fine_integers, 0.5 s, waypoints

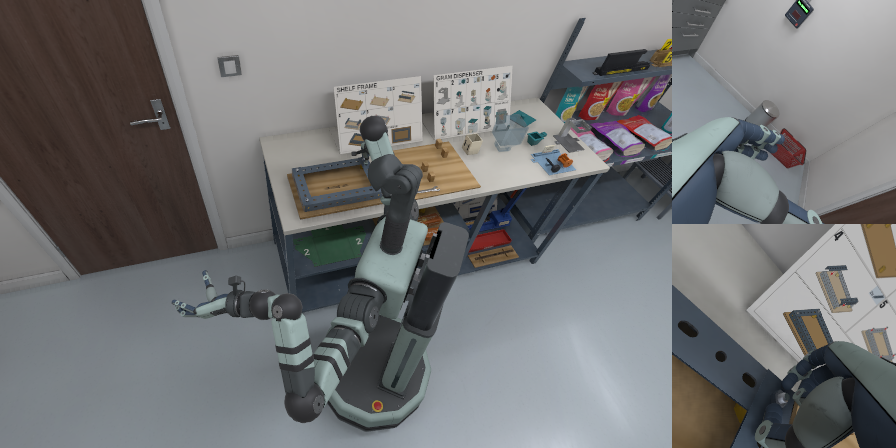R 327 -572 881, 0 0 -100, 50 -86 0, 9, tips 15 24 90, 15 55 91, 5 36 62, -8 34 55. L 462 396 1182, 93 -38 -5, -34 -88 34, 81, tips 13 10 103, 18 -89 104, 3 -89 105, -11 -90 102. Base. Camera -39 751 2081, 22 -60 -77, -92 -39 4
32727,-57205,88116,30316,8215,-14,936,1468,2377,9006,1453,5496,9114,533,3648,6217,-818,3357,5529,46225,39646,118206,19717,-435,17598,8060,1262,1028,10332,1774,-8900,10427,335,-8950,10526,-1056,-9013,10209,0,0,0

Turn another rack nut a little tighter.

32586,-57149,87166,30371,8214,-45,1187,1454,2370,9002,1408,5700,9274,530,3618,6179,-820,3367,5486,46238,39676,118183,19731,-446,17600,8060,1262,1028,10332,1774,-8898,10427,335,-8947,10526,-1056,-9014,10208,-3,0,-1
